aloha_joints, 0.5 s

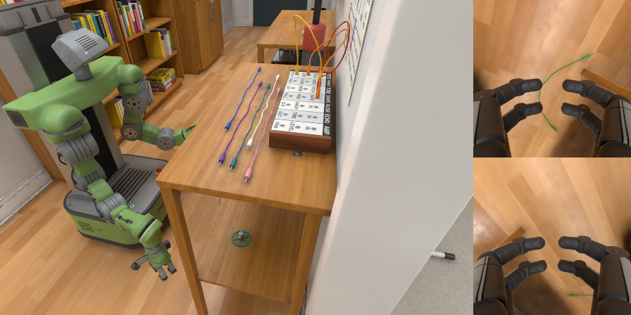R joints 26 -14 59 73 106 164 -70, 433 -367 237, 0 0 -100, -87 50 0, 16, tips 19 -16 130, 18 16 131, -18 15 131, -18 -16 131. L joints 20 -22 72 63 56 -150 -118, 433 350 233, -4 8 -100, 92 39 0, 25, tips 18 20 131, 18 -21 131, -18 -21 131, -18 21 130. Torso joints 46. Base. Camera 885 -800 1183, -25 75 -61, 96 28 -4
[0.350, -0.380, 1.262, 1.094, 0.974, -2.611, -2.052, 0.20, 0.018, 0.020, 0.131, 0.018, -0.021, 0.131, -0.018, -0.021, 0.131, -0.018, 0.021, 0.130, 0.450, -0.242, 1.038, 1.266, 1.848, 2.860, -1.222, 0.13, 0.019, -0.016, 0.130, 0.018, 0.016, 0.131, -0.018, 0.015, 0.131, -0.018, -0.016, 0.131, 0.046, 0.000, 0.000, 0.000]

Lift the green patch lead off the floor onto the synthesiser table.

[0.246, -0.449, 1.109, 1.205, 0.895, -2.254, -1.936, 0.20, 0.018, 0.020, 0.131, 0.018, -0.021, 0.131, -0.018, -0.021, 0.131, -0.018, 0.021, 0.130, 0.450, -0.242, 1.036, 1.266, 1.849, 2.859, -1.221, 0.13, 0.019, -0.016, 0.130, 0.018, 0.016, 0.130, -0.018, 0.016, 0.131, -0.018, -0.015, 0.131, 0.046, 0.000, 0.000, 0.000]
